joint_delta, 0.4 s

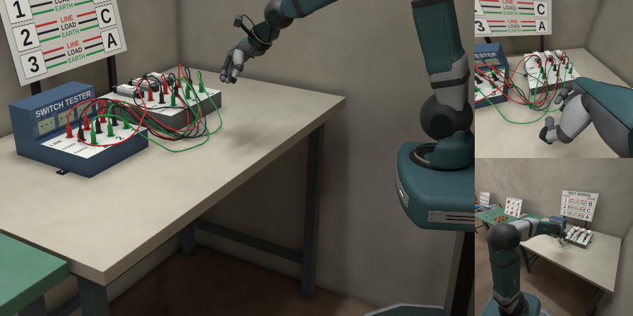R joints 22 9 110 24 57, 589 -170 162, 39 39 -83, 41 -88 -22, 19, tips 17 23 107, 17 71 108, 6 43 74. Torso joints 477. Base. Camera 374 1338 667, 11 -90 -43, -99 -12 -1

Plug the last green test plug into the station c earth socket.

R497500499501502501t500500500i500500500m500500500
